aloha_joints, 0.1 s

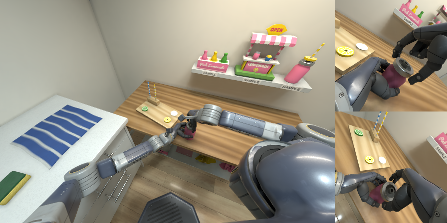R joints 78 75 -100 123 39 -73 65, 429 -281 120, -1 0 -100, 97 -24 -1, 66, tips 15 5 124, 24 86 125, 6 86 125, -10 43 59, -22 40 53. L joints -2 46 -87 63 40 1 86, 425 -281 57, -30 -89 -35, -95 32 0, 58, tips 16 -11 124, 21 -83 126, 4 -85 125, -13 -84 122, -28 -80 109. Torso joints 559. Base. Head -19 47. Camera 109 -27 641, 65 -22 -73, -32 -95 0
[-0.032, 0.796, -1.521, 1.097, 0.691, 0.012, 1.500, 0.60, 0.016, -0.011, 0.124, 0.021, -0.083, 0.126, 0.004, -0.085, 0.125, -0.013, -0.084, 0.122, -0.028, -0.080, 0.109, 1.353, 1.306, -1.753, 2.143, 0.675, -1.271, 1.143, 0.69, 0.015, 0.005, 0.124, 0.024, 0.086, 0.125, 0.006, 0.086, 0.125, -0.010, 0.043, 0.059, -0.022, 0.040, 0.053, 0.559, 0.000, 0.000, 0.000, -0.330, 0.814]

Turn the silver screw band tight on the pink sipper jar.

[-0.034, 0.800, -1.528, 1.090, 0.696, 0.018, 1.506, 0.45, 0.018, -0.052, 0.113, 0.020, -0.061, 0.121, 0.004, -0.070, 0.122, -0.012, -0.078, 0.121, -0.027, -0.079, 0.109, 1.459, 1.409, -1.788, 2.090, 0.933, -0.936, 0.690, 0.67, 0.015, 0.007, 0.124, 0.024, 0.086, 0.125, 0.006, 0.086, 0.125, -0.010, 0.040, 0.063, -0.021, 0.039, 0.059, 0.560, 0.000, 0.000, 0.001, -0.329, 0.814]
